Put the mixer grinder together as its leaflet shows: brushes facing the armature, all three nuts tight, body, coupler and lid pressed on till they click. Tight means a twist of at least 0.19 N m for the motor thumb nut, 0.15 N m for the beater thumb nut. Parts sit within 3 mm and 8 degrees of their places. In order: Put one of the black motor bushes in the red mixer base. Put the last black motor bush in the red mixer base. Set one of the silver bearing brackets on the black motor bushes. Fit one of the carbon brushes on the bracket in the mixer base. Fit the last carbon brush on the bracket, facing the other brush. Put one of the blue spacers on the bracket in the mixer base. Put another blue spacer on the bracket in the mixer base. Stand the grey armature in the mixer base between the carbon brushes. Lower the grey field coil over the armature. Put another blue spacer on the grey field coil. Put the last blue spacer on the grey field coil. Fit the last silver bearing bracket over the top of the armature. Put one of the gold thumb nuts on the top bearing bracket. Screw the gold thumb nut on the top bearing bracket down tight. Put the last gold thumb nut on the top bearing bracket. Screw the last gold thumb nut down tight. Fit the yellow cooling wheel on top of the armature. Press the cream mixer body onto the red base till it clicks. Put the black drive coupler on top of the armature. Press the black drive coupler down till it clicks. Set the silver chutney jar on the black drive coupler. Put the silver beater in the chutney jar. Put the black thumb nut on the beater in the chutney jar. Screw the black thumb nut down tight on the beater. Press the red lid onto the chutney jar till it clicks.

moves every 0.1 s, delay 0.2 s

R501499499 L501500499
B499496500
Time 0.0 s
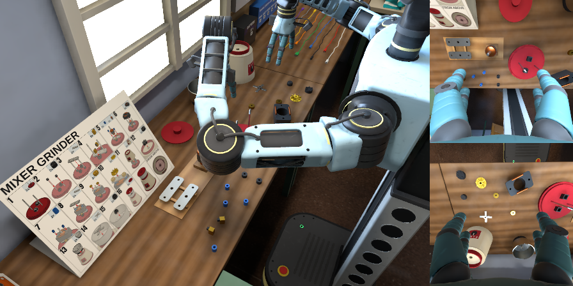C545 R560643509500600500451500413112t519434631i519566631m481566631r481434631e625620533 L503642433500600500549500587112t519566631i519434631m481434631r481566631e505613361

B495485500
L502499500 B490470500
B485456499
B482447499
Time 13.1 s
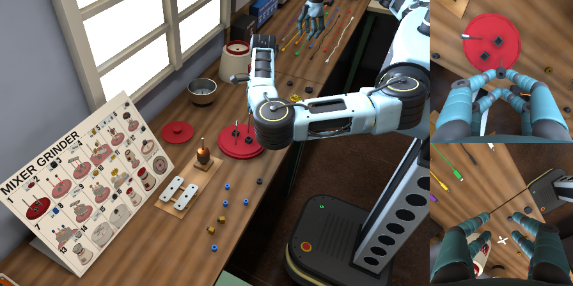C545 R598652563500600500544500410035t519474631i519526631m481526631r481474631e673614560 L536668463500600500489500599012t519513631i519485631m481494630r481505630e536620386

L500500498
L500501498
L500503498
L501505499
L501506499
L501507499
L501507499
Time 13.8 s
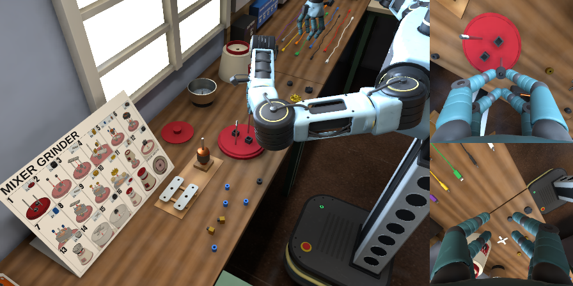C545 R598652563500600500544500410035t519474631i519526631m481526631r481474631e673614560 L536669463500600500489500599012t519513631i519485631m481494630r481505630e536621386

L500507499
L500506498
L500505498
L501504498
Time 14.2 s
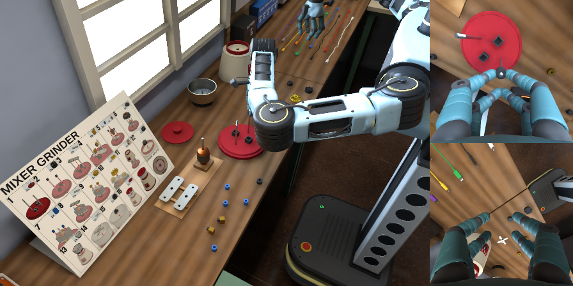C545 R598652563500600500544500410035t519474631i519526631m481526631r481474631e673614560 L536671463500600500489500599012t519513631i519485631m481494630r481505630e536622386

L501502499
hold
hold
L500502499
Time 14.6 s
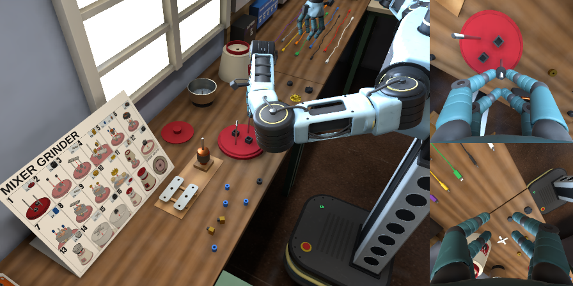C545 R598652563500600500544500410035t519474631i519526631m481526631r481474631e673614560 L536673463500600500489500599012t519513631i519485631m481494630r481505630e536622386

L500505499499500500500
L501510499
L501515499
L501521499
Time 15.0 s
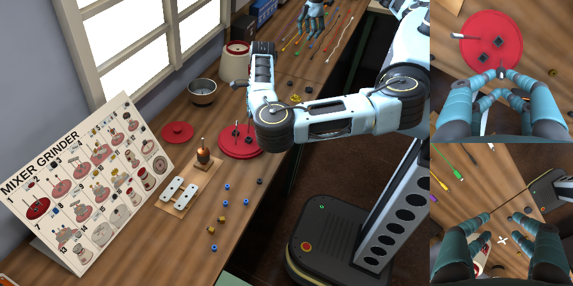C545 R598652563500600500544500410035t519474631i519526631m481526631r481474631e673614560 L536673463500600500489500599012t519513631i519485631m481494630r481505630e536622386

L501526498
L501528498
L500527498
L501523498
